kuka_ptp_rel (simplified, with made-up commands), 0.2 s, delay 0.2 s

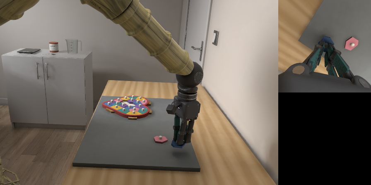R joints 137 49 3 87 -49 -51 10, 724 -641 877, 1 0 -100, 18 98 1, 12. Torso joints 615. Base. Camera 163 -1203 1310, 52 79 -33, 84 -54 4

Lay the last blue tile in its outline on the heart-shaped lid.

PTP_REL {A1 -0.42, A2 -2.92, A3 2.36, A4 3.81, A5 -1.29, A6 1.54, A7 -0.74}
GRIP(0.0)
